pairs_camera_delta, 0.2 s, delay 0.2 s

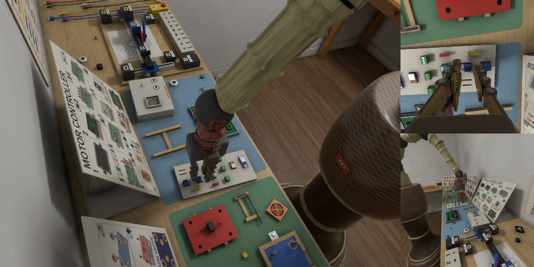R 0 114 779, -10 58 80, -95 19 -26, 22. Base. Camera 755, 10 -58 -81

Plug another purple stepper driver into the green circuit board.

position x=-1 y=+5 z=+10 | base forward=+0 left=+0 turn_left=+0.0
